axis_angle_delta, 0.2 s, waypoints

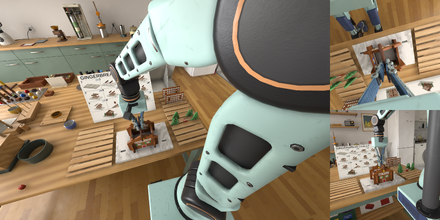R 334 171 950, 0 0 -100, -7 100 0, 7. Base. Camera -1 118 1387, 68 -15 -72, -21 -98 0

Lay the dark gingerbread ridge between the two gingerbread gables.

position: 0.0 0.0 0.0; gripper: 2.2
base: 0.0 0.0 0.0
